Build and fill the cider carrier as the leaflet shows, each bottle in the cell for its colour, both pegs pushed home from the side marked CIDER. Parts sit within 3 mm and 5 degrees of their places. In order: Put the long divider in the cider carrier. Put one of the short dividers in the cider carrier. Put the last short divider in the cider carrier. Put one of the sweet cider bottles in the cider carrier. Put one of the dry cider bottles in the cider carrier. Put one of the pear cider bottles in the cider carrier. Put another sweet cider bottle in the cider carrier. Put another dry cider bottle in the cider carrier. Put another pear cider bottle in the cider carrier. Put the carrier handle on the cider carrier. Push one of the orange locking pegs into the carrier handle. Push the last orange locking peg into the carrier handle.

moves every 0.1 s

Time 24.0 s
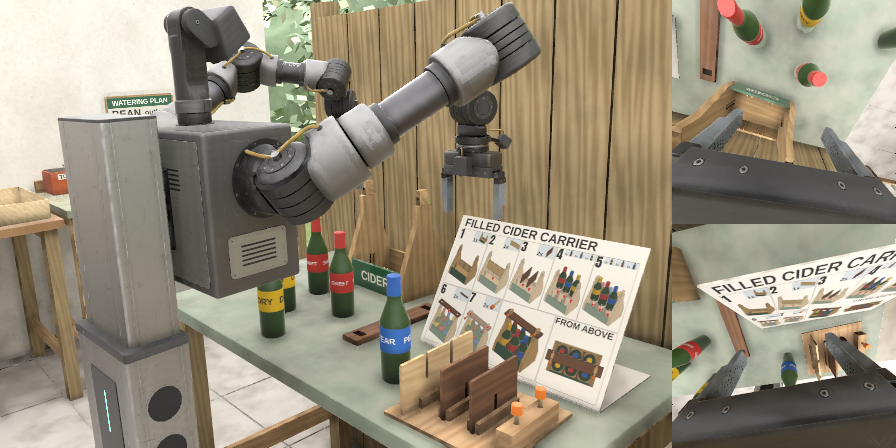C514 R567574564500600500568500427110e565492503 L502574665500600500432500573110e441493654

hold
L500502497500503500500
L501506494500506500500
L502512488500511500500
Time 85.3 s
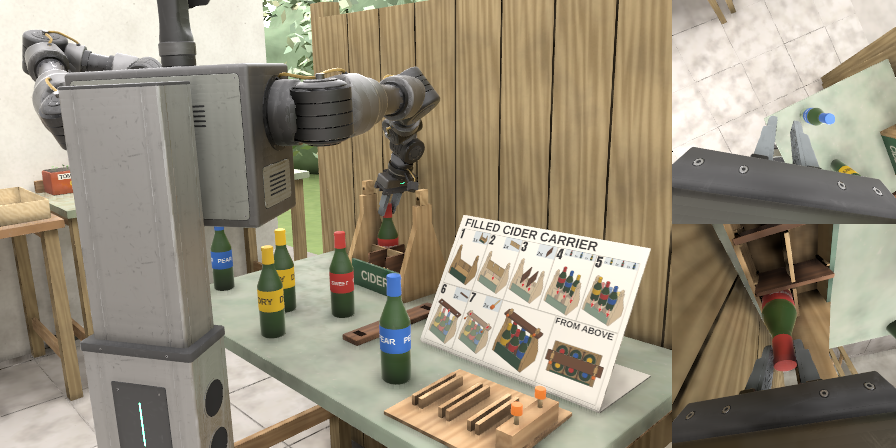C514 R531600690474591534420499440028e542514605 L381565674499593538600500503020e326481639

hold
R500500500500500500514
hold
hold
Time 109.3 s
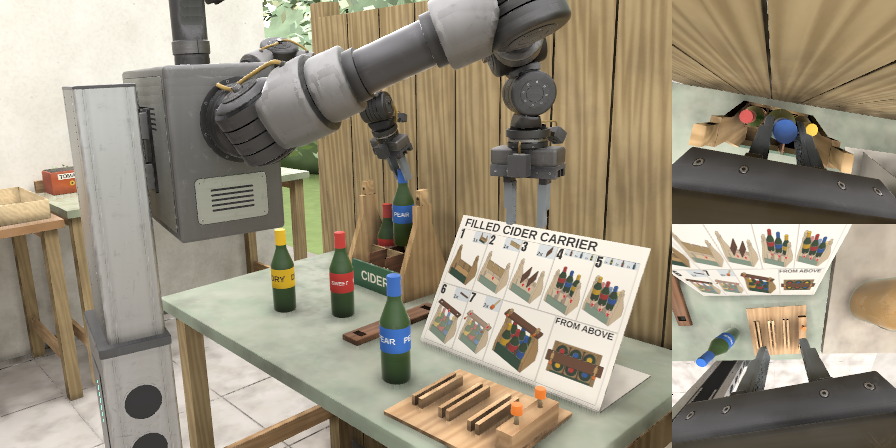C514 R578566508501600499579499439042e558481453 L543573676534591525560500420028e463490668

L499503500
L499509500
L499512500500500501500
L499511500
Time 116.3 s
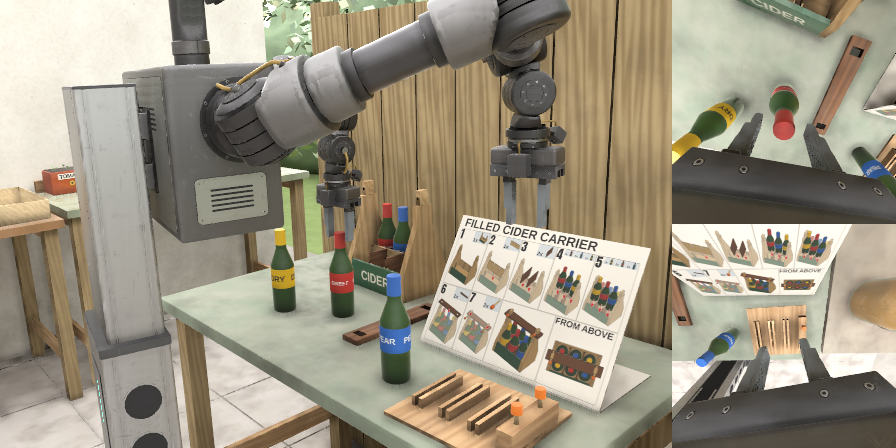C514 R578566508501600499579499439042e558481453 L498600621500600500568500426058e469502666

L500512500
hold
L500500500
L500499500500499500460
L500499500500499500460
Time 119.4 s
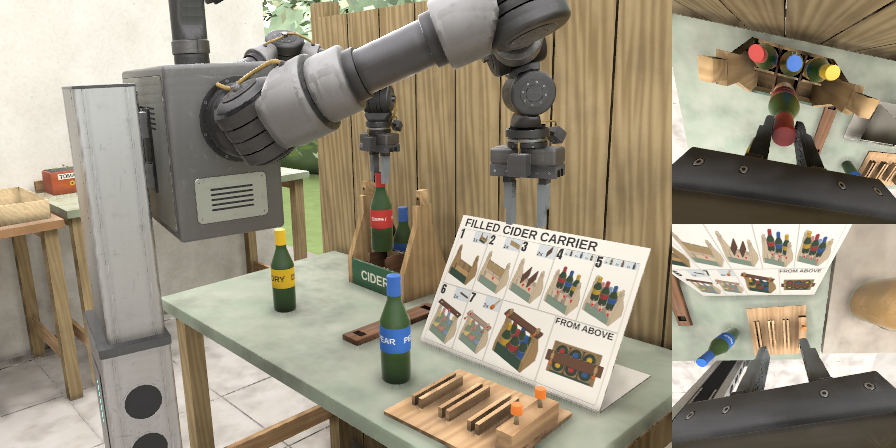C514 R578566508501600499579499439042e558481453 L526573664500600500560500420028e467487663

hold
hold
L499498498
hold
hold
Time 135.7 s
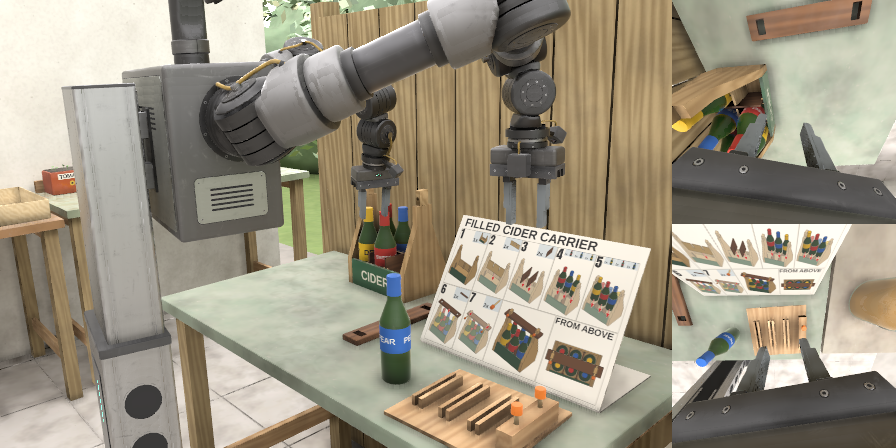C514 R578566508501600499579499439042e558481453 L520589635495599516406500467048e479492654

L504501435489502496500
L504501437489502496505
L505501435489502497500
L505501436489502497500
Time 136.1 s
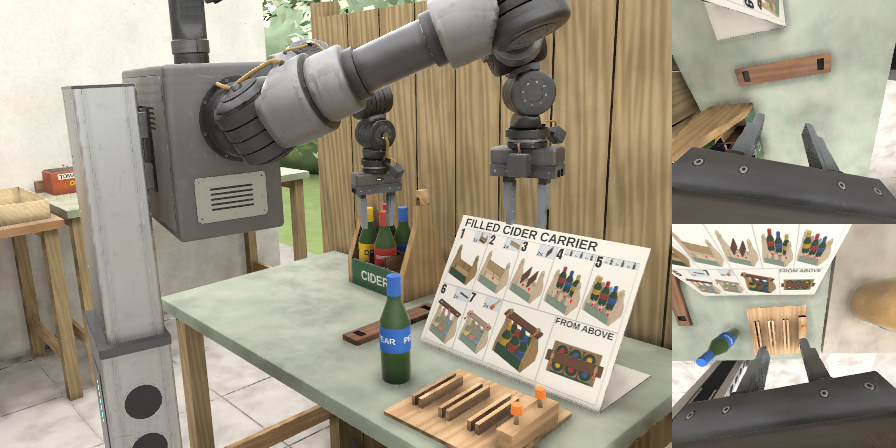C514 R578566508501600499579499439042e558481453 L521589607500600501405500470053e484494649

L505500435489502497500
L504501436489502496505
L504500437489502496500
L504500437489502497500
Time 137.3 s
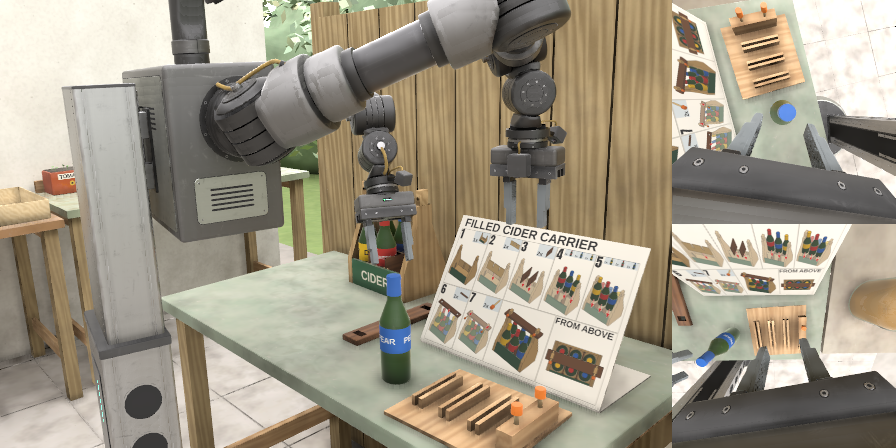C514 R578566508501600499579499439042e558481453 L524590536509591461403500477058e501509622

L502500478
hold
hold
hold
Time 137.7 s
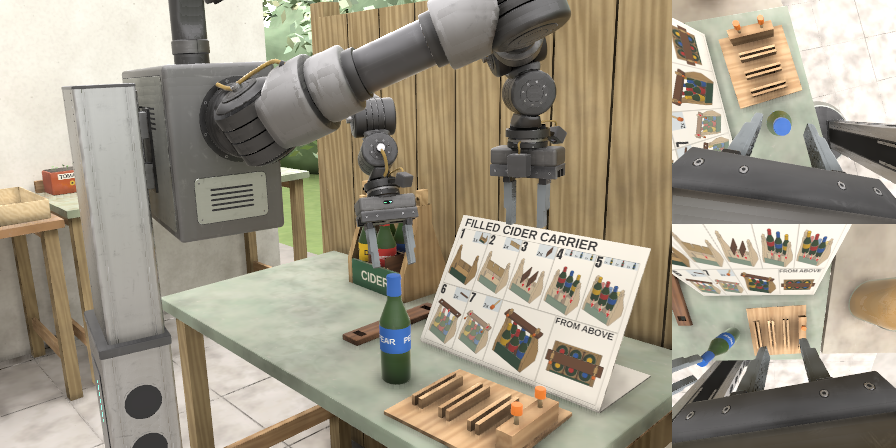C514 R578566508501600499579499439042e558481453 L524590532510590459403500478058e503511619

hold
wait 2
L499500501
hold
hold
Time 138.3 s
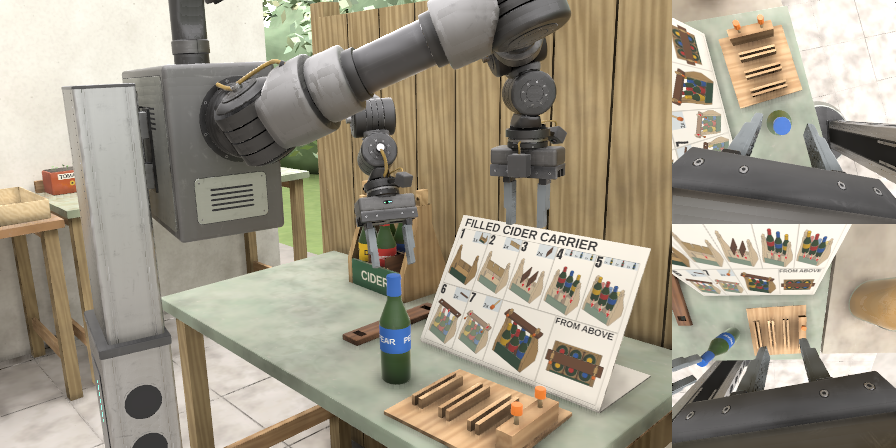C514 R578566508501600499579499439042e558481453 L524590533510590459403500478058e502511619

hold
L500501500
L500507499
L500514499
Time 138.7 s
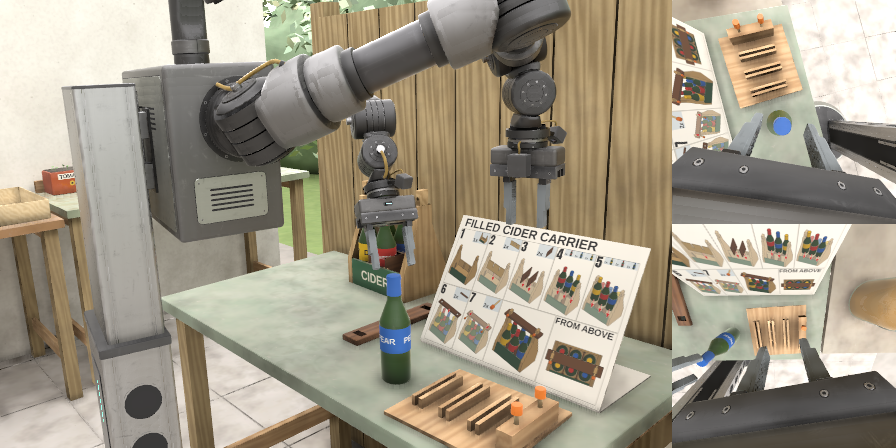C514 R578566508501600499579499439042e558481453 L524591532510590459402500478058e502511619

L500520499
L500523500
L500522500
L499519500
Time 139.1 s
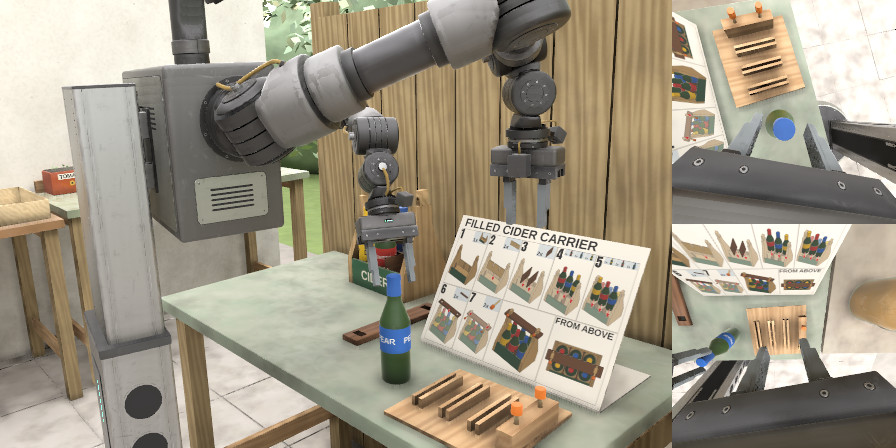C514 R578566508501600499579499439042e558481453 L524600532510590459402500478058e503517618

L500512500
hold
hold
L499500500500500501460
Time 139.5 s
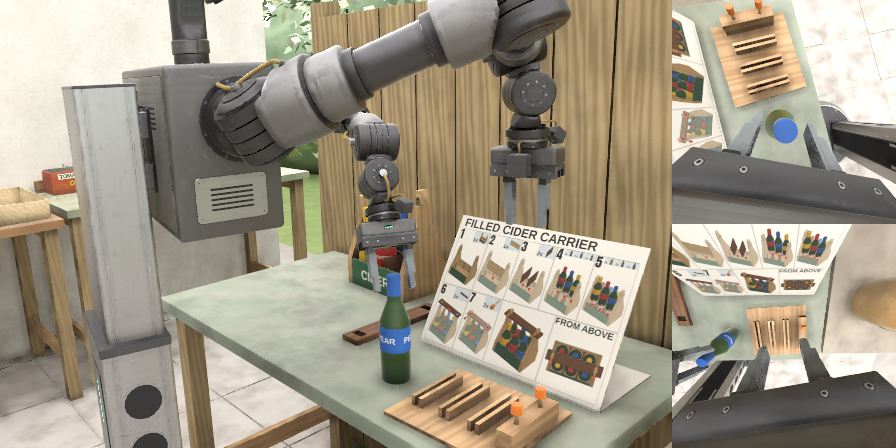C514 R578566508501600499579499439042e558481453 L524602532510590459402500478058e503520618

L499500500500500501460
L500499500500500500460
L500499500500500500460
L500500500500500500469
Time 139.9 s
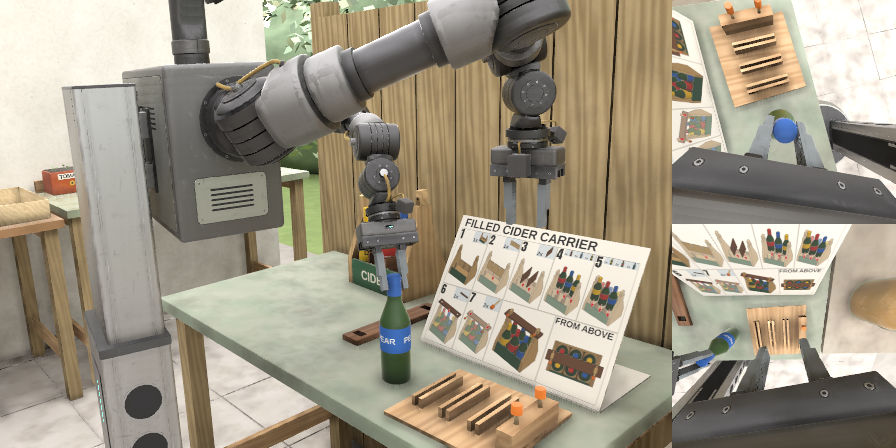C514 R578566508501600499579499439042e558481453 L524602532509591459402500478028e503520618

hold
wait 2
L500489503
L500480509500499500500
L500475527500497499500
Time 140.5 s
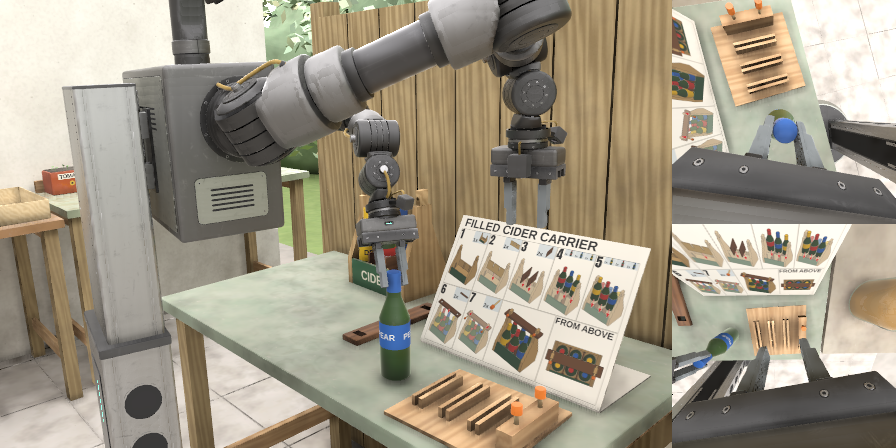C514 R579567508501600499579499439042e558481453 L524599534509591459403499477028e503518619

L499478546500495499500
Re500500500 L498481560500494500500e477482551
L499483563500494500500e473482550
L499484563500493500500e469485550
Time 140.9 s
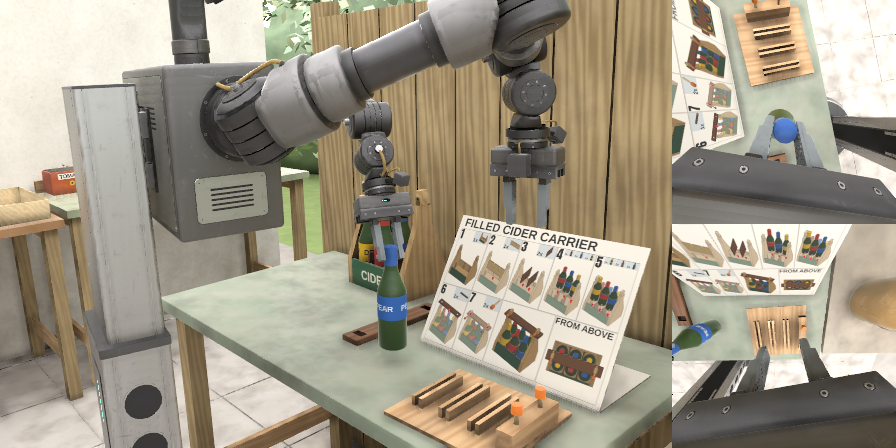C514 R578566508501600499579499439042e558481453 L525592553512591460404500471028e495511636

L499484562500493500500e466487548
L499484561500493500500e464488545
L499483562500494499500e462486541
L499484562500494499500
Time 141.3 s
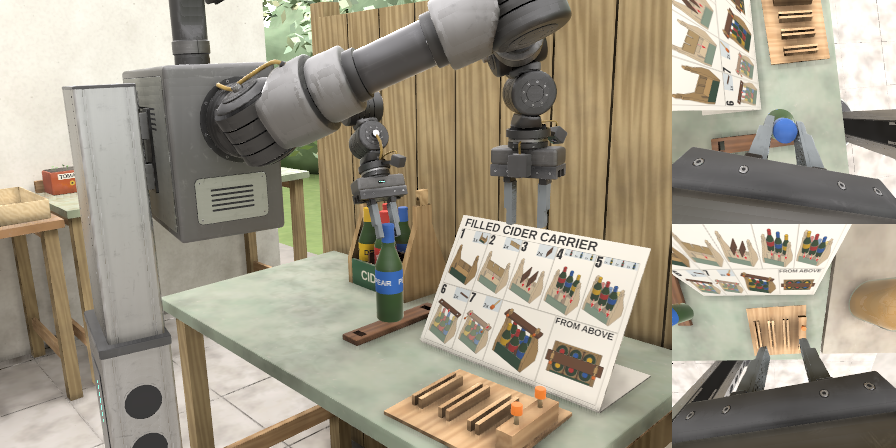C514 R578566508501600499579499439042e558481453 L525586577516591461407500462028e482506654

L499483563500494500500
L499484562500493500500
L499484562500493500500
L499484561500493499500
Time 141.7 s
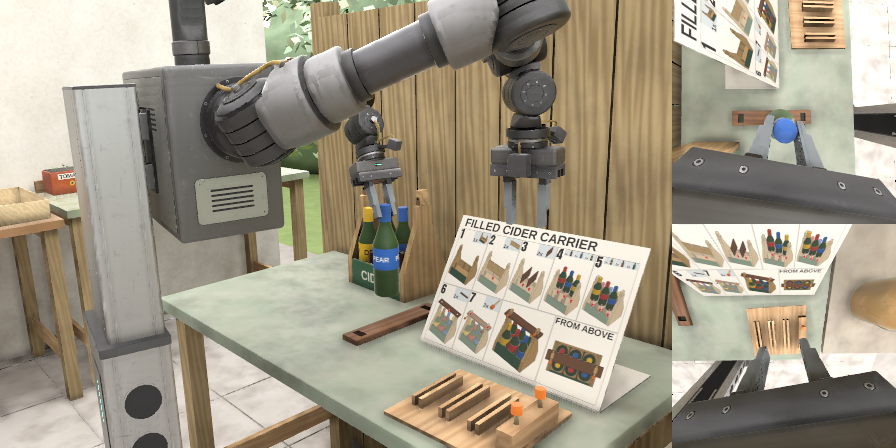C514 R578566508501600499579499439042e558481453 L525581601519591462411499454028e467503667

L500484563500494500500
L500484563501494500500e468488516
L501485563500493500500e470490514
L504487561501493499500e477493510
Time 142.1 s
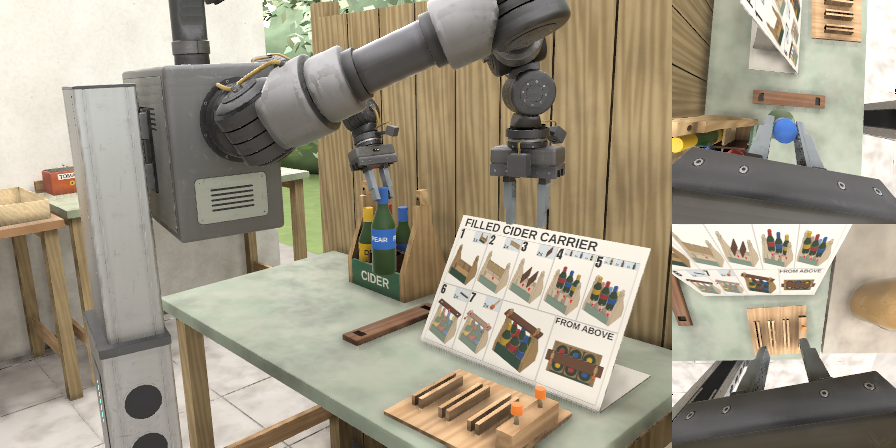C514 R578566508501600499579499439042e558481453 L526575625522591464415499447028e455499675

L506489559500494499500e483496507
L508492550501495499500e491495503
L508495539500496500500e498496500
L506498522e501498499
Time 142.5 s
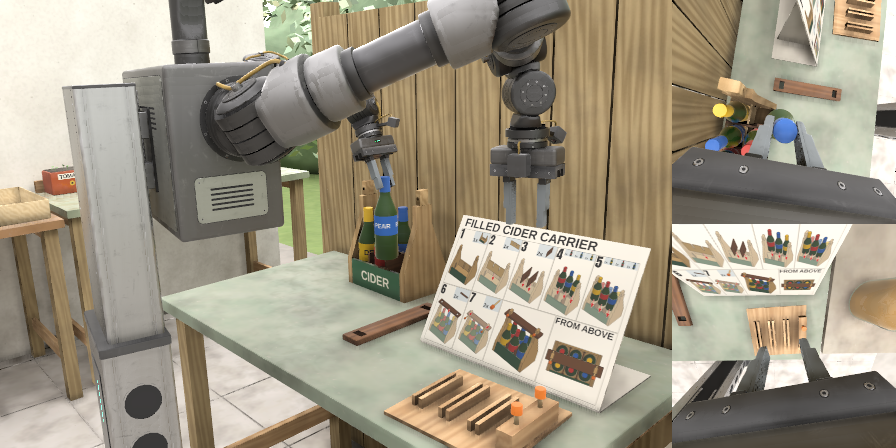C514 R578566508501600499579499439042e558481453 L529572645525591466419500441028e451498676

L503498508500499500500e502500499
Le500500500
hold
hold
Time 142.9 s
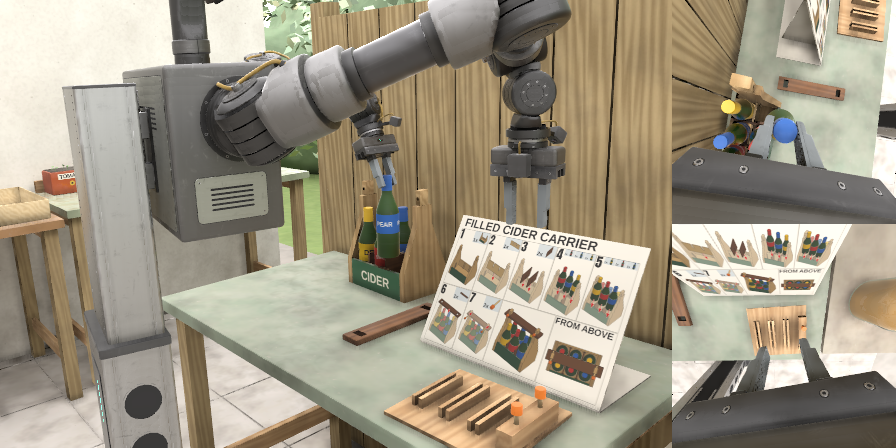C514 R578566508501600499579499439042e558481453 L530572647525591466420500440028e451498676

hold
L508499503
L517500506
L524501508500500499500
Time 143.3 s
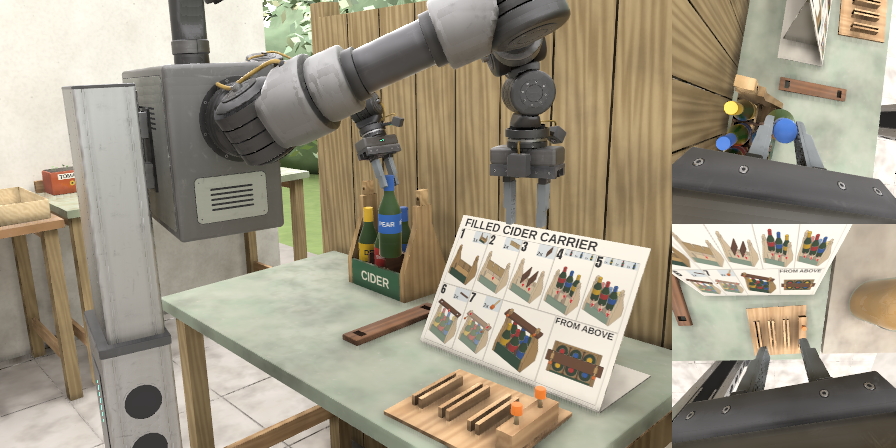C514 R578566508501600499579499439042e558481453 L533573648525591466420499440028e454498675

L523502508
L515504505
L506507502
L500510500
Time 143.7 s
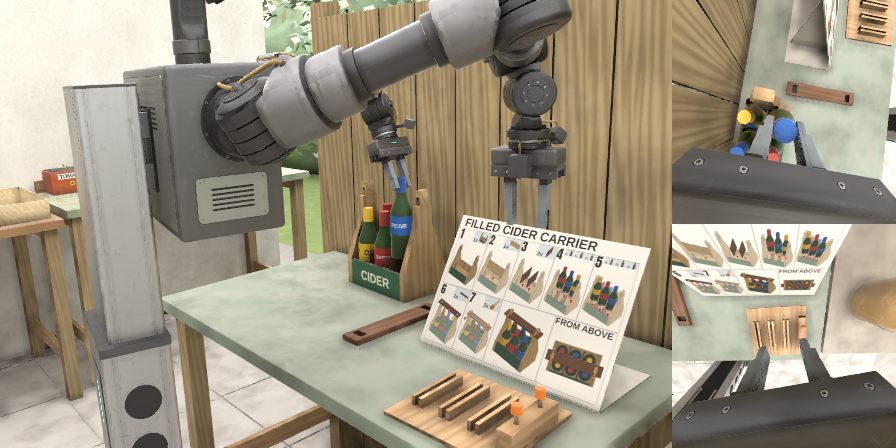C514 R579567508501600499579499439042e558481453 L540575650525591466420500440028e460500672

L499511500
L499515500
L500519500
L499524500
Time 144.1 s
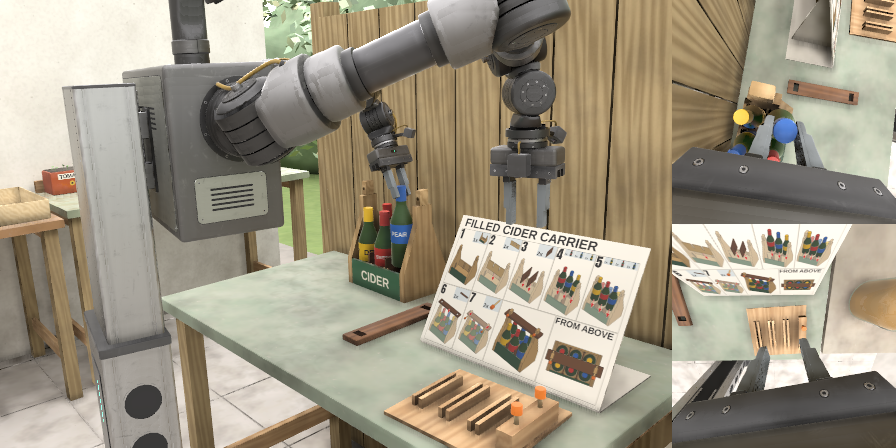C514 R578566508501600499579499439042e558481453 L540581650525591466420500440028e460503672

L499525500
L499526500
L499526500
L499525499
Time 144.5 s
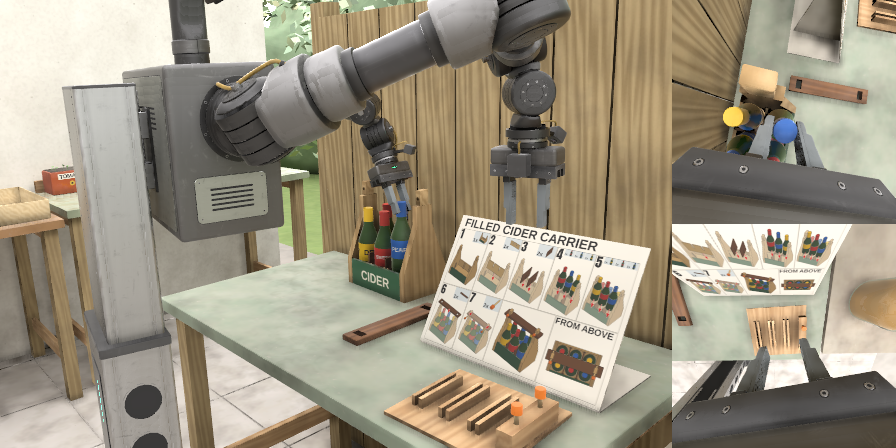C514 R578566508501600499579499439042e558481453 L540591650526590466420500440028e461510672

L499522499
L499517499
L499511500
L499504500
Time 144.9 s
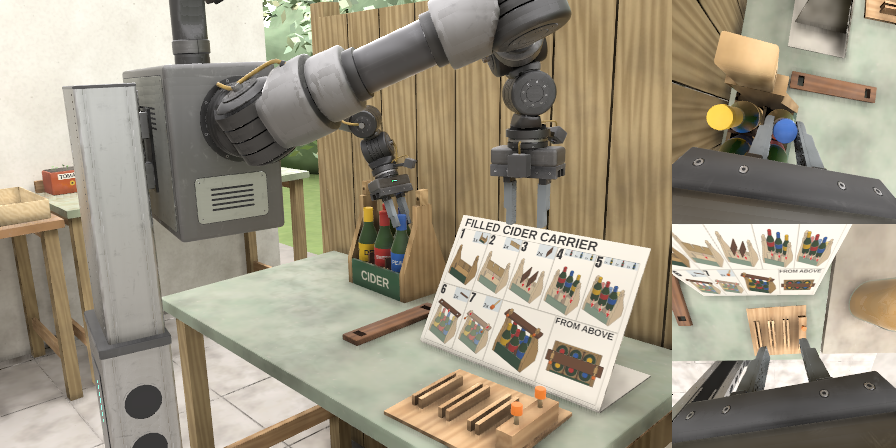C514 R578566508501600499579499439042e558481453 L540600650525590466420500440028e462514672

hold
hold
hold
L500499501
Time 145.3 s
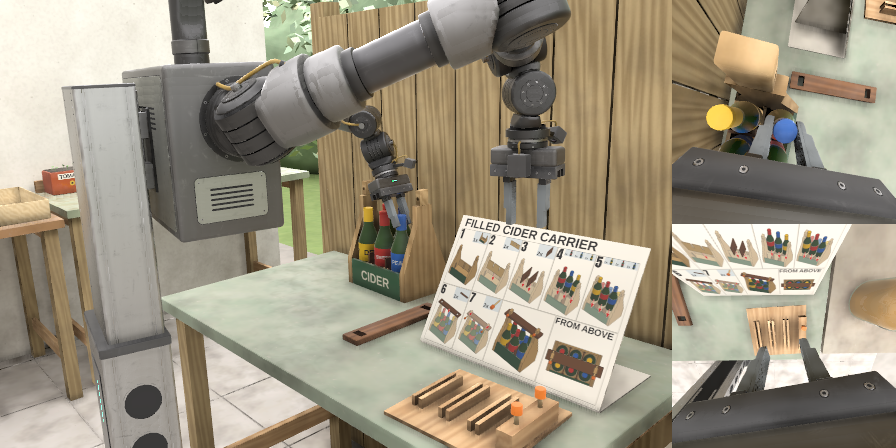C514 R578566508501600499579499439042e558481453 L540600650526590466420500440028e462515672

hold
hold
hold
L499498500500500500500
hold
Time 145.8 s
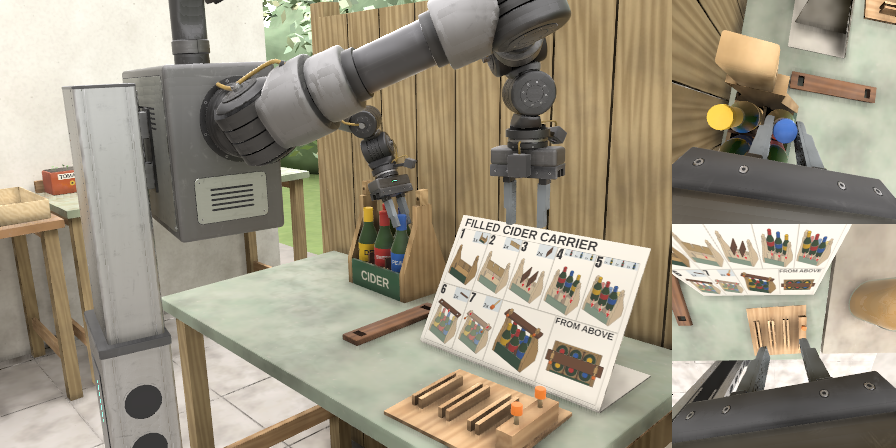C514 R578566508501600499579499439042e558481453 L540600650525590466420500440028e462514672

hold
L500498500
L500498500500500500514
L500500499
hold
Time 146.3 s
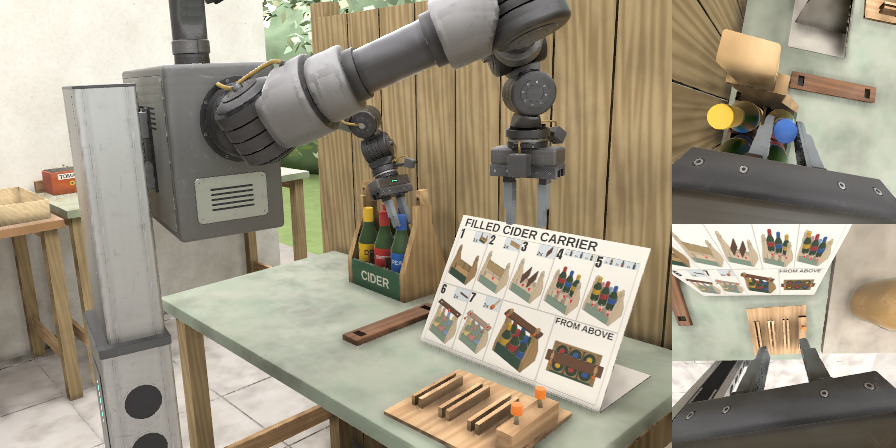C514 R578566508501600499579499439042e558481453 L540600650526590465420500440034e462514672

hold
hold
L500493501501500500500
L500482500
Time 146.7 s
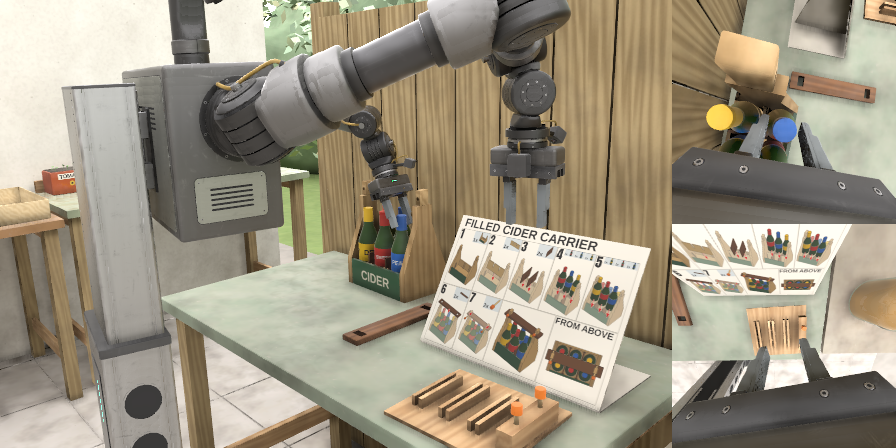C514 R578566508501600499579499439042e558481453 L539599650525590466420500440042e462514672

L498472497501498500500
L493469492501494501500
L489476487502488503500
L484489482503484504500
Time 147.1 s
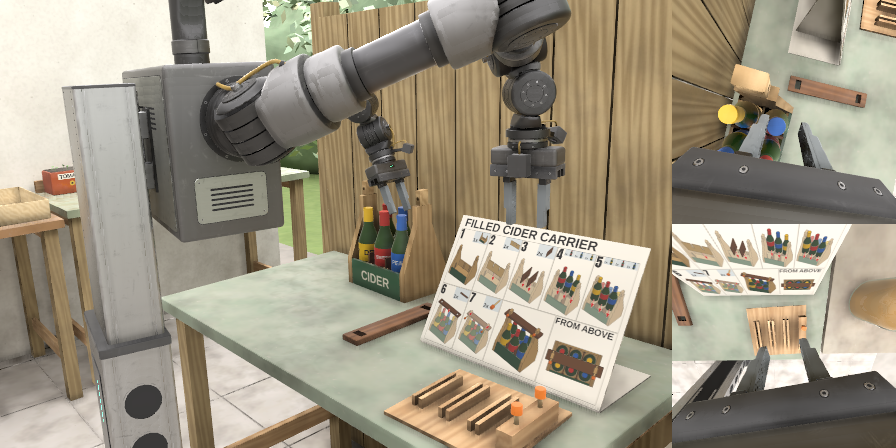C514 R578566508501600499579499439042e558481453 L537589648527591470425500434042e459508674

L485501477503481504500
L487508475503480504507
L491512474503480504500
L494517475503480505513
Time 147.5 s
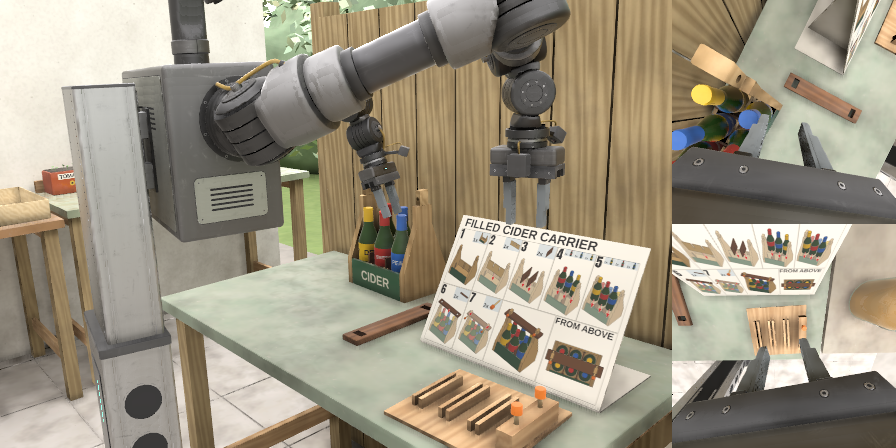C514 R578566508501600499579499439042e558481453 L533590640529594479441500419043e457509675

L497520476503480505500
L498523477502480506506
L498523478502480506500
L498524478501480506506
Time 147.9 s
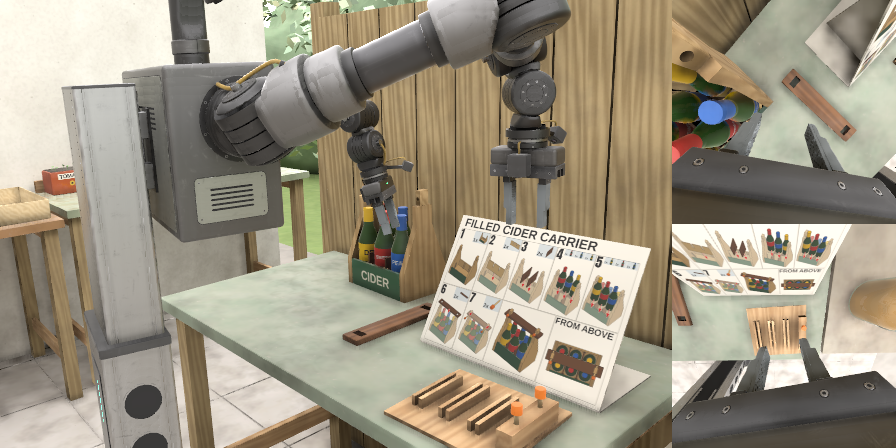C514 R578566508501600499579499439042e558481453 L531599630526596491468500405061e466513670

L498524478501480505500
L499525478501480505505
L499525479501480506500
L499526478500480506506
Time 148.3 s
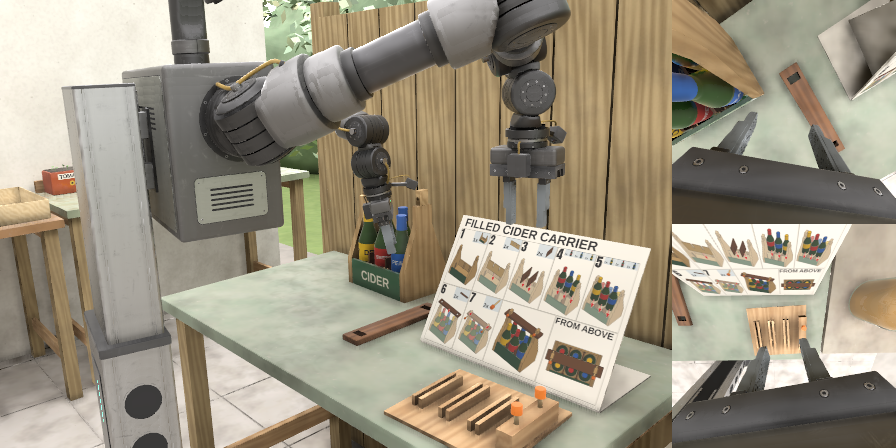C514 R578566508501600499579499439042e558481453 L530608622520598499494500400072e475519662

L499526479500479506500e523516477
L499525480500480505500e521517477
L499525480500480505500e520519476
L498526480499480505500e517522477
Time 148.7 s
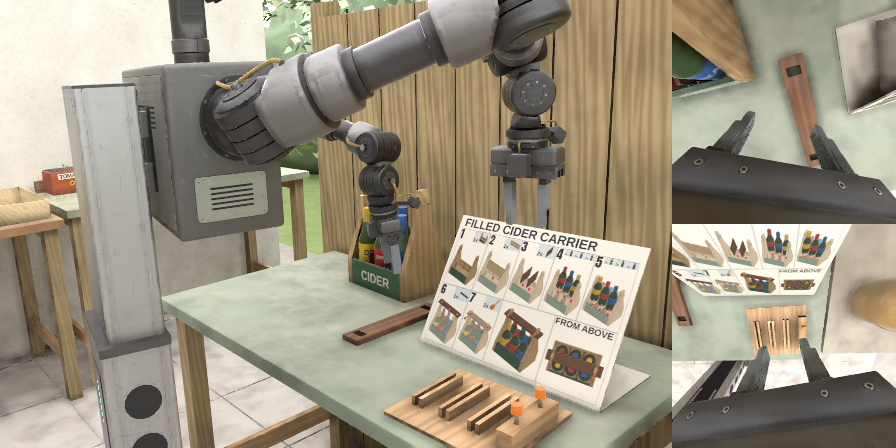C514 R578567508501600499579499439042e558481453 L530618614512599503521500402078e483526653

L498527479498480505500e515521478
L499527479498480505500
L499527479497480505500
L500526480497480505500
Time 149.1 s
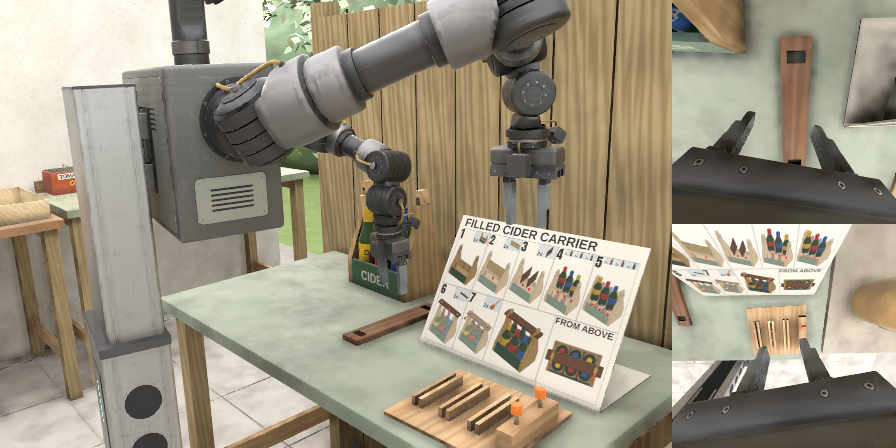C514 R578566508501600499579499439042e558481453 L529629606504600503546500411078e488535644

L500523482497482504500
L499519485498486503500
L499512490499491502500
L499506495
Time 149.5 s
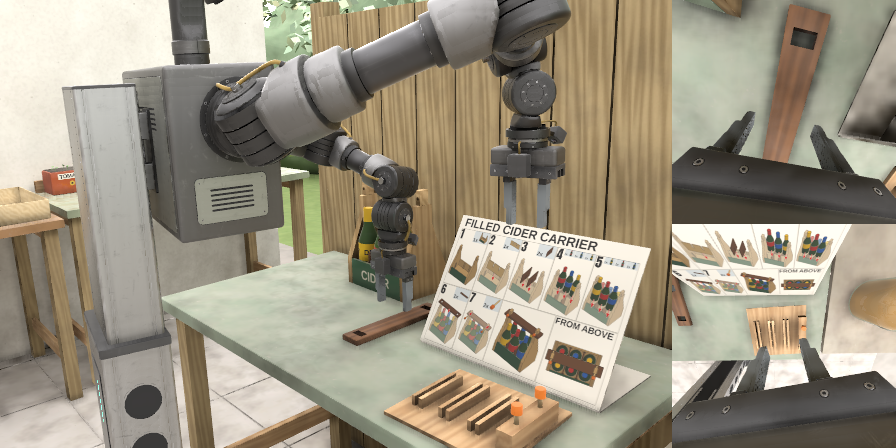C514 R578566508501600499579499439042e558481453 L529636600499600500563501422078e490542638

hold
L500500501
hold
L500502501
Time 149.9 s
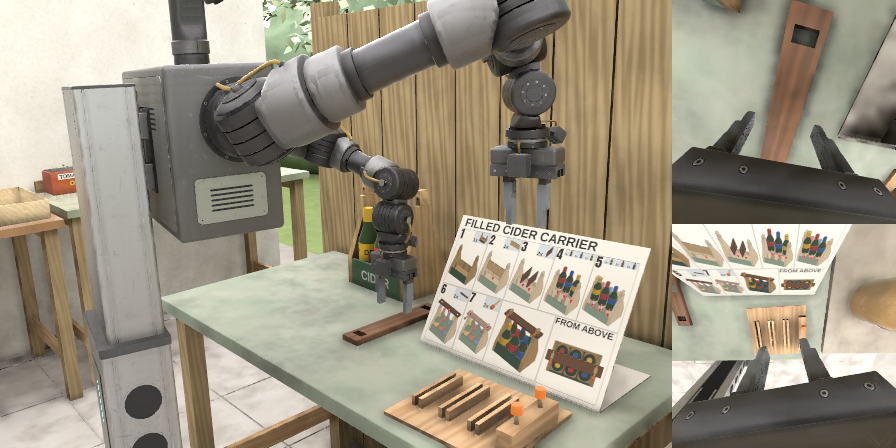C514 R578566508501600499579499439042e558481453 L529637600499600500563501423078e490542638

L500511500500499499500
L500521499
L500527499
L500525500
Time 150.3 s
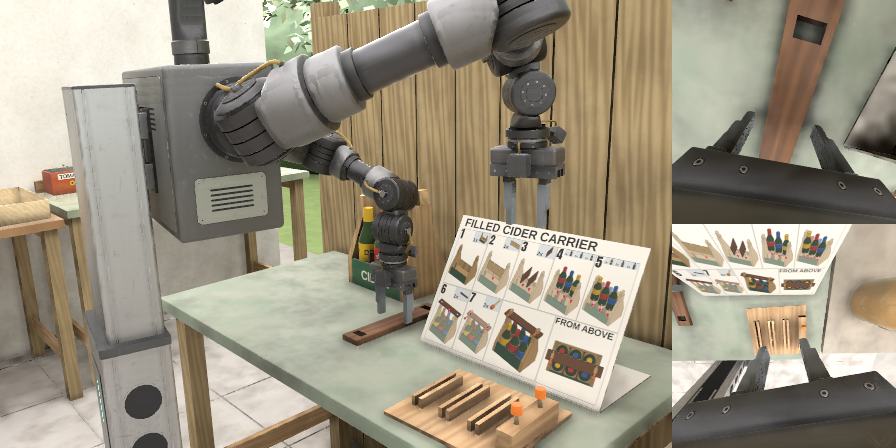C514 R578566508501600499579499439042e558481453 L529645600500600500564500423078e490546636

L500516500
hold
hold
L500500500500500500460
L500500500500500500460
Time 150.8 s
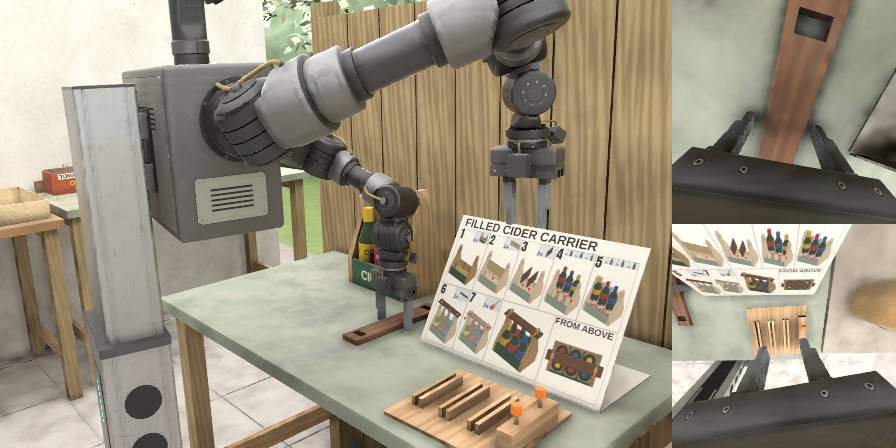C514 R578566508501600499579499439042e558481453 L529647600500600500564500423078e489549635

L500500500500500500460
hold
L500499500500500500460
L500499500500500500460
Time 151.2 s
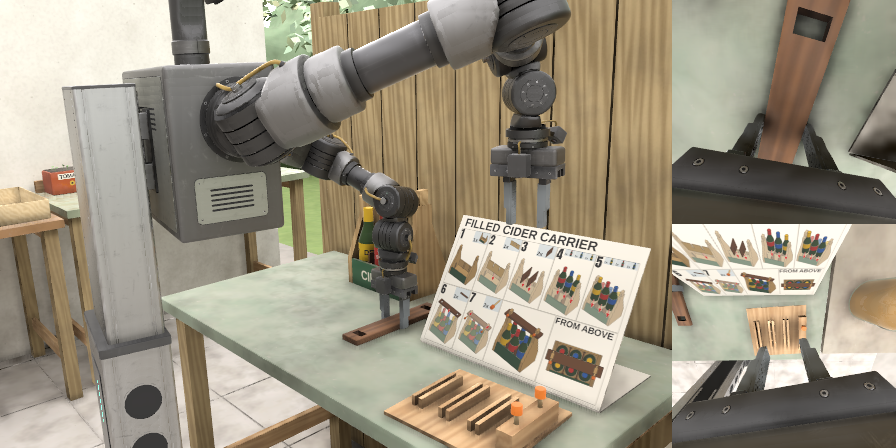C514 R578566508501600499579499439042e558481453 L529647600500600500564500423052e489549635

L500499500500500500490
L500500500500500500490
L500500500500500500490
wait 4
L500488500
L500475500500498500500
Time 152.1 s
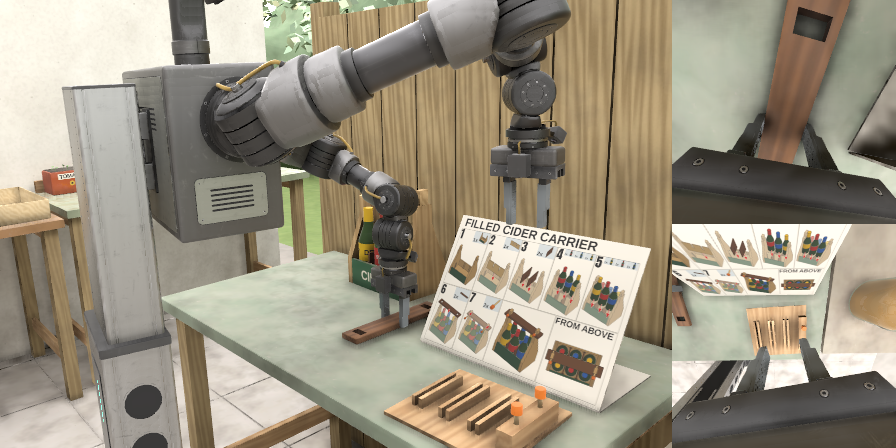C514 R578566508501600499579499439042e558481453 L529645600500600500564500423051e490548635

L500458500500491499500
L498449500500484500500e504463513
L498442502500480500500e506449513
L497440504500479501500e506441511
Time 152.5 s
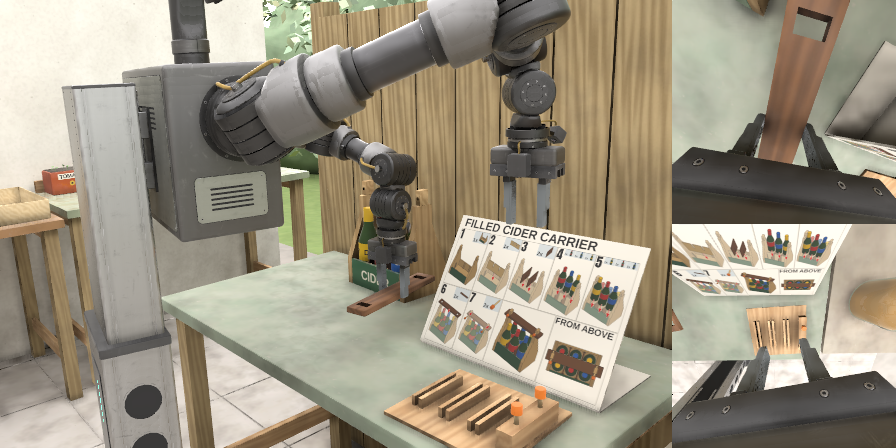C514 R578566508501600499579499439042e558481453 L529626600501600500578499438051e491535640

L496441507500478501500e502439511
Re500501500 L496443511500478501500e498440511
L496445515500478501500e494441510
L497445520500478501500e488446513
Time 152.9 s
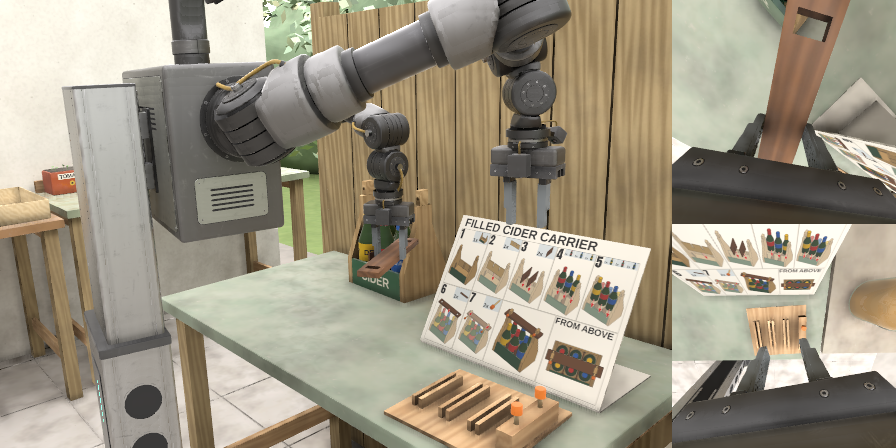C514 R578566508501600499579499439042e558481453 L527604604500600501593500463051e490513645

L498448525500478500500e484448513
L500451529499478500500e481456514
L500458534500479500500
L500465539500479501500e479472515
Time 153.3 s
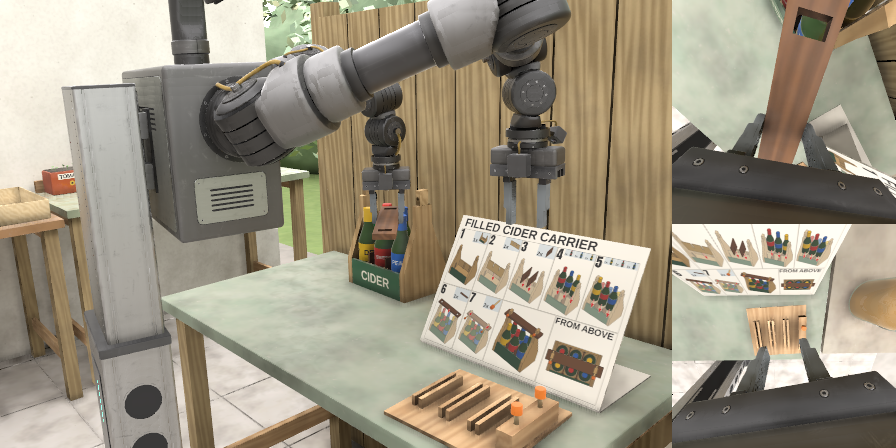C514 R578566508501600499579499439042e558481453 L527587616500600500600500490051e484496650

L500472544500479501500e479475514
L500476546500478500500e479479514
L500478547500478500500e479486515
L500479548500478500500e481491514
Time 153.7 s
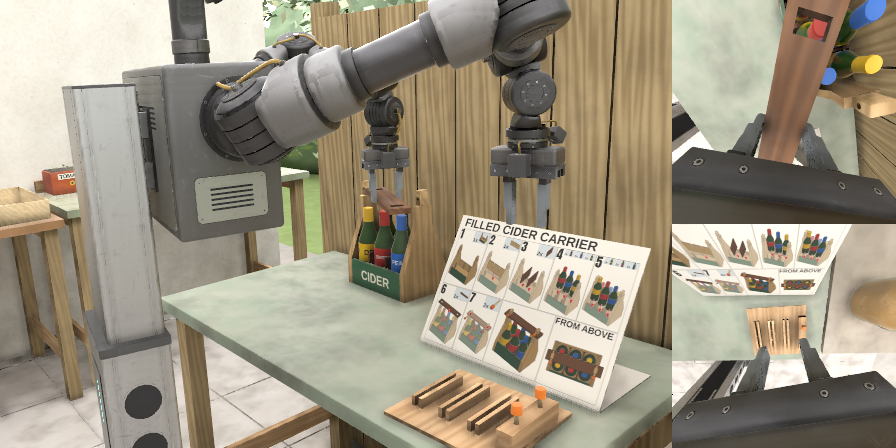C514 R578566508501600499579499439042e558481453 L528578633500600500598500519051e476488656

L500481549500479500500e484492511
L499483550501479500500e485487507
L497487551501479500500e487489506
L496491551501479500500e488495507
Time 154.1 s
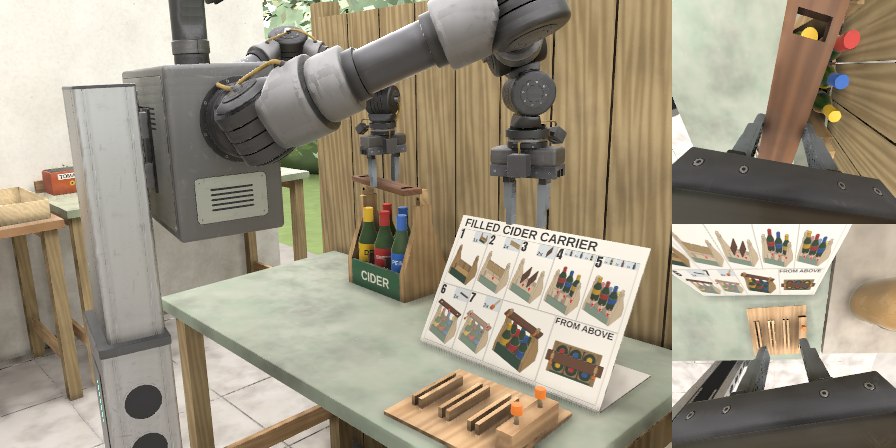C514 R578566508501600499579499439042e558481453 L528572652500600500589500546051e470485660

L495497546500482500500
L496500536500486500500
L498502521500492500500
hold
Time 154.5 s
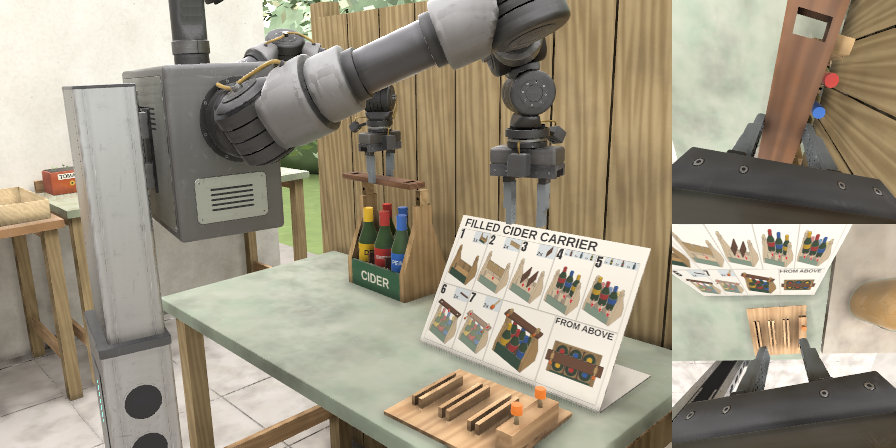C514 R578566508501600499579499439042e558481453 L527572665500600500580500560051e467486662

hold
hold
hold
hold
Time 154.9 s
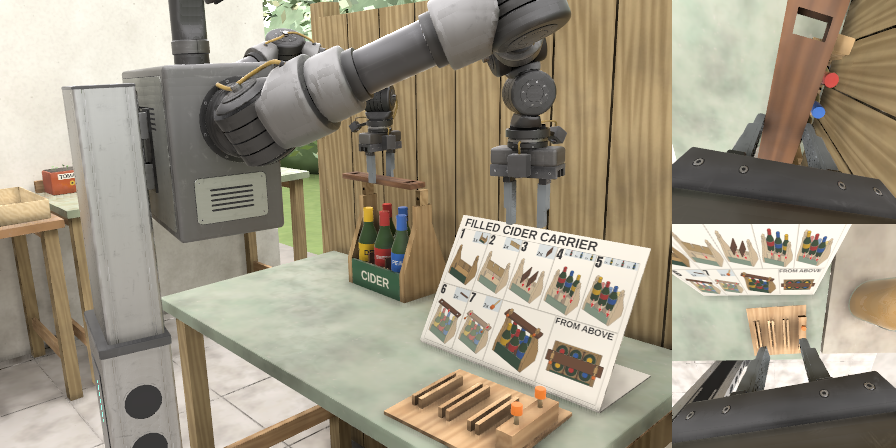C514 R578566508501600499579499439042e558481453 L527572664500600500580500560051e468486663

L507500506
L515501512
L521502515501500500500
L521504515
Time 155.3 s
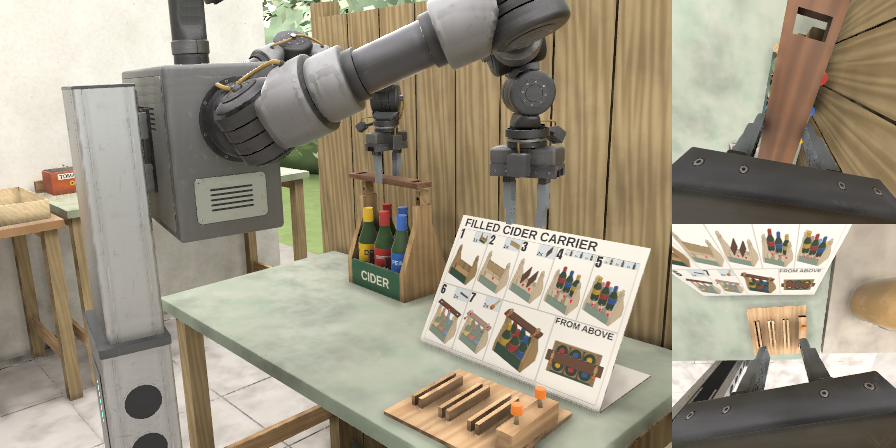C514 R578566508501600499579499439042e558481453 L533573669500600500580500560051e472488659

L515506510
L506510505
L500514501
L499516500
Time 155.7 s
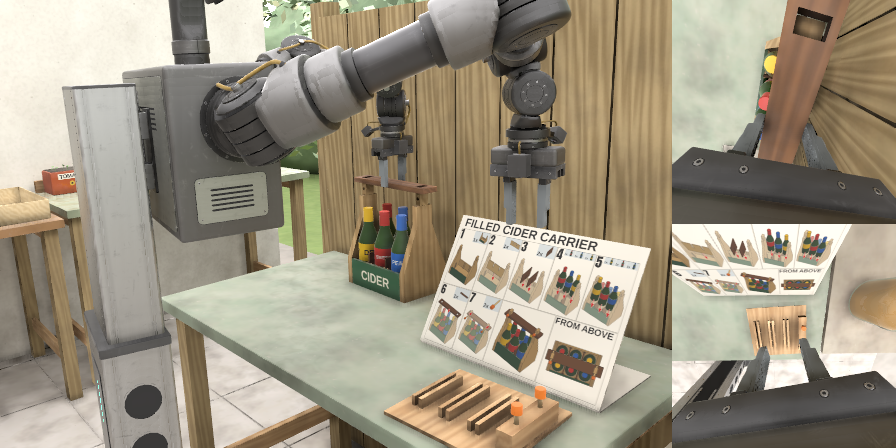C514 R578566508501600499579499439042e558481453 L536576671500600501580500560051e477491657

L499520500
L500522500
L500520500
L500514500
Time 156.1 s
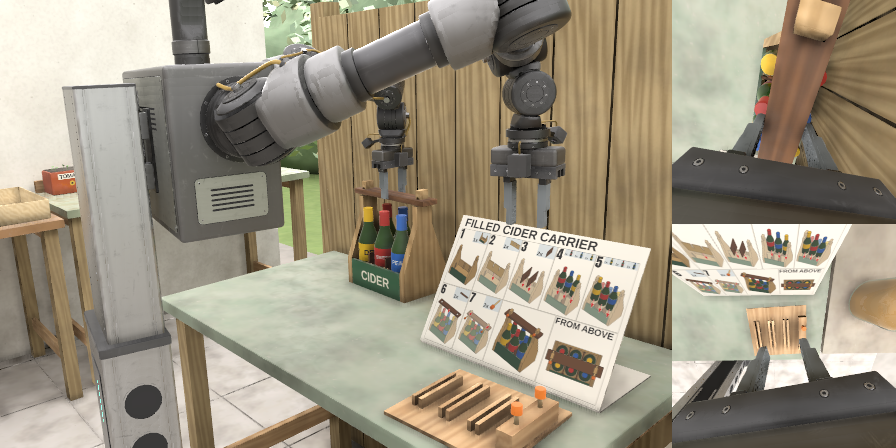C514 R578567508501600499579499439042e558481453 L536585671500600501580500560051e477496658

hold
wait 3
L500500500
hold
hold
